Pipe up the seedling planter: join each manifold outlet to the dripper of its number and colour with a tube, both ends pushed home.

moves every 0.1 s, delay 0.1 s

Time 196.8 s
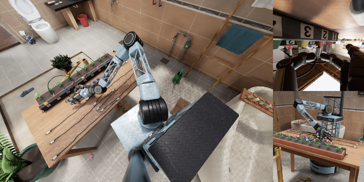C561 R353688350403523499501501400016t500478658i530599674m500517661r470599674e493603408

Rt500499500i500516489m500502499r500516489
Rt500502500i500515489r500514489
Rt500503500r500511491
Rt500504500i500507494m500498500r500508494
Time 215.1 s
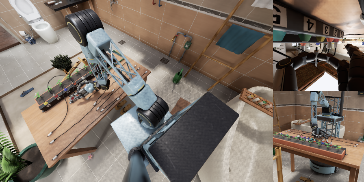C561 R363684361403524500500500400004t500479659i530595676m500506662r470595676e444553357

hold
hold
hold
hold
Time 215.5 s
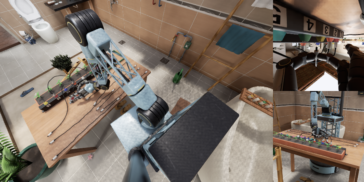C561 R363684361403524500500500400004t500479659i530595676m500506662r470595676e444553357

hold
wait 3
R497506494
R494511490500500501500
R494511492
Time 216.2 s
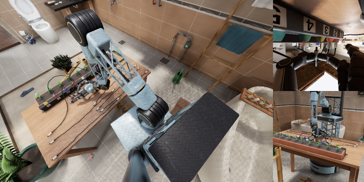C561 R362685361403524500500500400004t500479659i530595676m500506662r470595676e444554357

R498506498
R501503500
R500504500
R500504500
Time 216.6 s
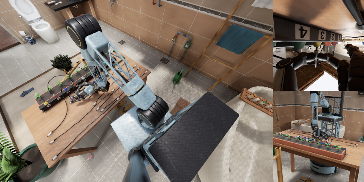C561 R361688359403523500500500400004t500479659i530595676m500506662r470595676e441557358

R500503500
R499503500
hold
hold
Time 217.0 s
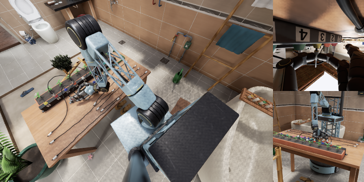C561 R361689359403523500500500400004t500479659i530595676m500506662r470595676e441558358

R499504499
R500505499
R501506500
R501505500
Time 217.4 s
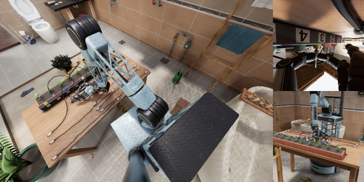C561 R361689359403523500500501400004t500479659i530595676m500506662r470595676e440558358

R502506500
R503506500
R503506500
hold
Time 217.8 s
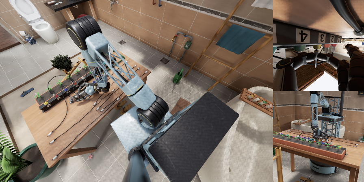C561 R361690359403522500500501400003t500479659i530595676m500506662r470595676e440559359

hold
hold
R504506500
R504507500
R505506500
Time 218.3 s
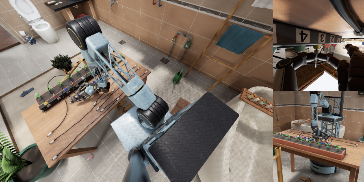C561 R361690359403522500500501400003t500479659i530595676m500506662r470595676e440559359

R505505499
hold
hold
hold
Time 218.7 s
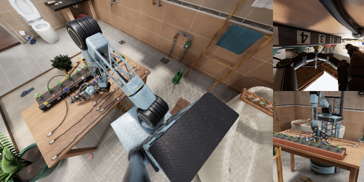C561 R362690359403522500500501400004t500479659i530595676m500506663r470595676e440559359

hold
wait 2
R502502500t500518490m500474480
R500501500t500503498m500495497
R500500500t500499500m500500501
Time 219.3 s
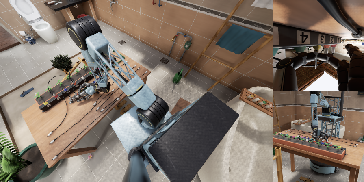C561 R362690359403523500500501400004t500479659i530595676m500506663r470595676e440559359

R500499500m500501500
R498496500t500499500m500501500
R497491502t500499500
R496489503t500495499m500504499
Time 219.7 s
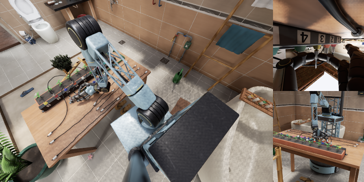C561 R362690359403523500500500400007t500478659i530595676m500508663r470595676e441559359

R496491504t500494499i500514493m500510498r500514493
R497496504t500492499i500517491m500516497r500517491
Rt500496499i500517490m500512497r500517490
Rt500500499i500516489m500505499r500516489
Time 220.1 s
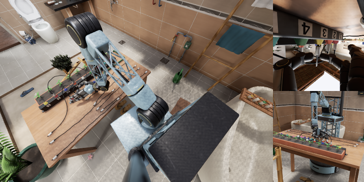C561 R361686360403523500500500400021t500472658i530605671m500516661r470605671e442556357

Rt500503500i500514490r500514490
Rt500507500i500511491r500511491
R500500500t500508500m500495500r500506495
R499501501t500506500m500495500
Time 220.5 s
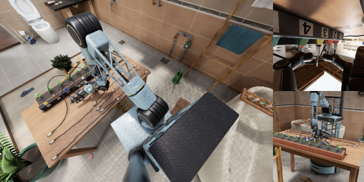C561 R361686360403523500500500400025t500473658i530622659m500522660r470622659e442556358

Rm500495500
R499500501t500503500m500495500
Rt500503500m500495500
Rt500504500m500495500
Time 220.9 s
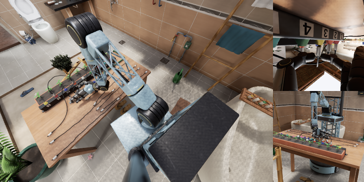C561 R360686360403523500500500400014t500479658i530620661m500516660r470625657e442556358

Rt500504500m500495500
R501500500t500504500m500499500
R503500499t500504500m500501500
R504501498t500503498m500494497
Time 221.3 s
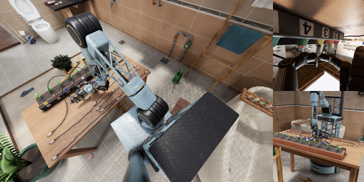C561 R360686360403523500500500400006t500483658i530620661m500512661r470625657e442556358

R504504498t500509494i500501499m500482489r500496503
R502507499t500514490i500497502m500473482r500493506
R501509500t500520486i500494505m500468475r500493506
R500511500t500521485i500493505m500466473r500492506
